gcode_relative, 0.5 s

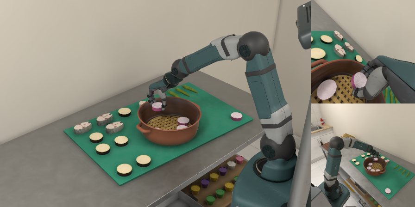R 602 -136 126, 0 0 -100, 96 -27 0, 43, tips 15 15 124, 21 74 125, 4 73 125. Base. Camera -178 1218 1080, 43 -74 -52, -86 -50 0

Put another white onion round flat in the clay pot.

G91 G1 X0.1 Y0.7 Z-17.6 A0.0 B0.0 C0.0 S28.2
